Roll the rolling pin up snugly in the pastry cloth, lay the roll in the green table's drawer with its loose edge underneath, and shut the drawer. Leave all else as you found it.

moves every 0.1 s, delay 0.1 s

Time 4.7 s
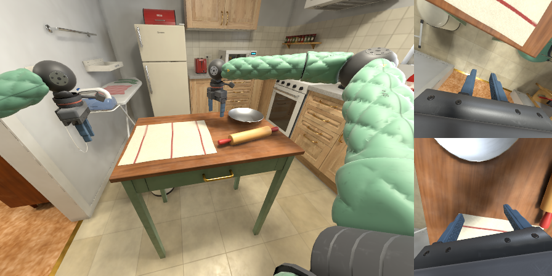C534 R513579428501600499557499418089e622514361 L387576361501600499540499408030e320551258

B458530443
B459530445
B466524455
B476516468
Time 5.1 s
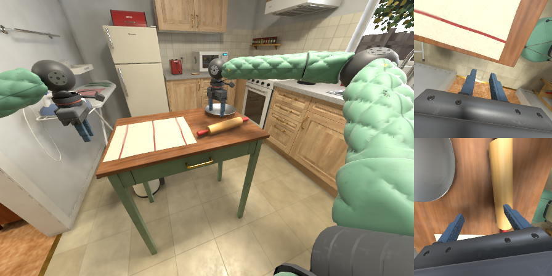C533 R512577429500600500557500418089e621514364 L387574362500600501540501408030e318551261

B489507485
hold
hold
R501497498
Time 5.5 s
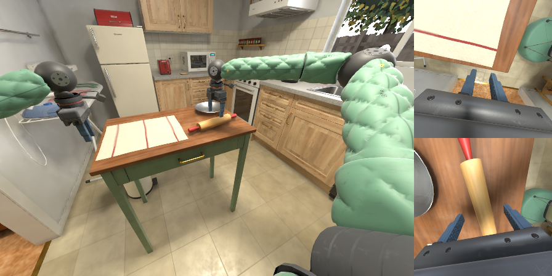C533 R512578430500600500557500418089e620515365 L387575363500600500540500408030e319552262

hold
hold
hold
hold
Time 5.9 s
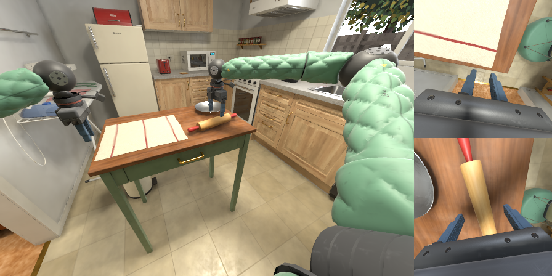C533 R512577429500600500557500418089e621514363 L387575362500600500540500408030e319551260

hold
L500499499
R500498498500500500497
R499505498
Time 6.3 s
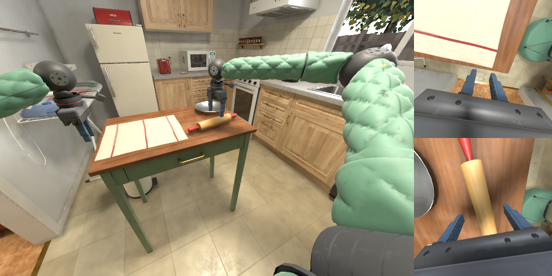C533 R512578429500600500557500418089e621514363 L387575362500600500540500408030e319551260

R498515499500500500493
R498524500
R498528500500499500494
R499525499e494509507
